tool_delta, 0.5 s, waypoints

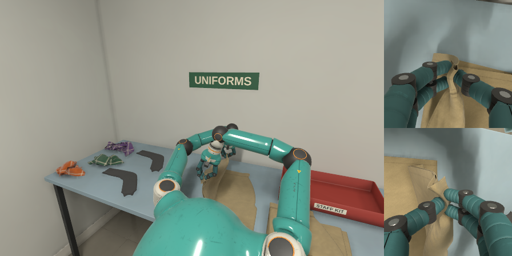R 40 526 863, -30 94 16, -90 -34 27, 0, tips 0 -12 145, 12 3 146, -12 2 146. L 208 609 1249, -5 90 44, 95 18 -26, 0, tips 0 14 144, 12 -3 146, -12 -4 146. Base. Camera 735, -1 32 95, 100 3 0

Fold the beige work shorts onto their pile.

R490536481504501503500t500531481i500477486m500477486 L505492497500501501500t500472484i500524486m500523486 B500500500
